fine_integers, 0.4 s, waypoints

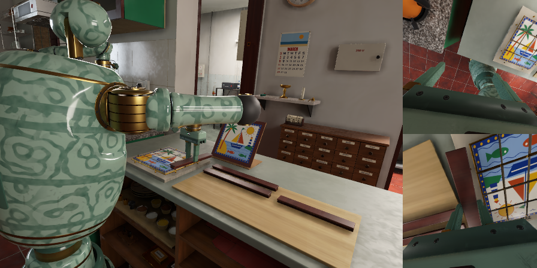R 469 -164 71, 0 0 -100, 21 98 0, 34. L 400 304 294, 0 0 -100, 0 -100 0, 110. Base. Camera -278 -662 413, 82 50 -26, 53 -84 6
46887,-16430,7065,3311,31205,-27,3396,40034,30426,29409,-31413,-21,12,11000,0,0,0

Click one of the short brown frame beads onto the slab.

46747,-14078,6322,1957,31332,-29,2122,40012,30401,29425,-31420,-23,-1,11000,-2,0,-1
